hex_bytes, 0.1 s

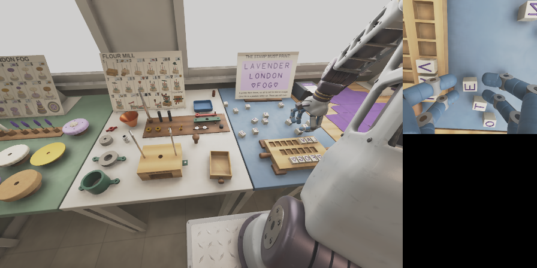R 462 437 455, 0 100 -1, -18 0 98, 33, tips 18 -25 130, 18 24 131, -18 27 146, -18 -26 147. Base. Camera 489, 0 73 68, 100 0 0

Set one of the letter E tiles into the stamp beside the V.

80580385A7F47FF80EBC4800800800800800800800800800800800800800800800
